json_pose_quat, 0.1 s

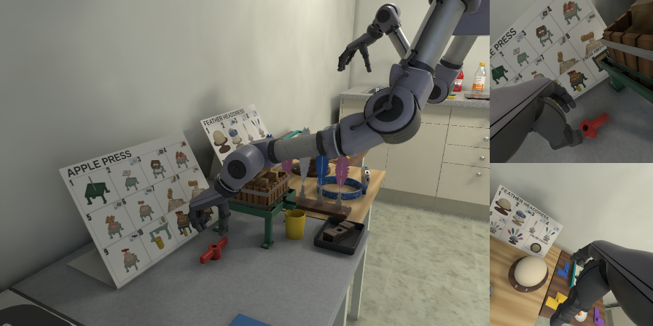R 459 -308 1210, 0 0 -100, 100 0 0, 96, tips 15 -12 123, 26 105 124, 5 106 125, -16 106 122, -40 102 103. L 465 525 862, 0 0 -100, -99 -16 0, 43, tips 15 -17 124, 23 -76 125, 5 -76 125, -11 -40 66, -27 -38 59. Base. Camera -114 1117 1314, 59 -74 -32, -79 -62 -1
{"right": {"position": [0.459, -0.308, 1.210], "rotation": [0.000, 0.707, 0.707, 0.000], "gripper": 0.096, "thumb": [0.015, -0.012, 0.123], "index": [0.026, 0.105, 0.124], "middle": [0.005, 0.106, 0.125], "ring": [-0.016, 0.106, 0.122], "little": [-0.040, 0.102, 0.103]}, "left": {"position": [0.465, 0.525, 0.862], "rotation": [0.001, 0.760, -0.649, 0.003], "gripper": 0.043, "thumb": [0.015, -0.017, 0.124], "index": [0.023, -0.076, 0.125], "middle": [0.005, -0.076, 0.125], "ring": [-0.011, -0.040, 0.066], "little": [-0.027, -0.038, 0.059]}, "base": [0.000, 0.000, 0.000]}

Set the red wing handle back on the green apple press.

{"right": {"position": [0.458, -0.308, 1.209]}, "left": {"position": [0.461, 0.522, 0.840], "rotation": [0.001, 0.758, -0.652, -0.003], "index": [0.023, -0.075, 0.125], "ring": [-0.012, -0.040, 0.065]}}
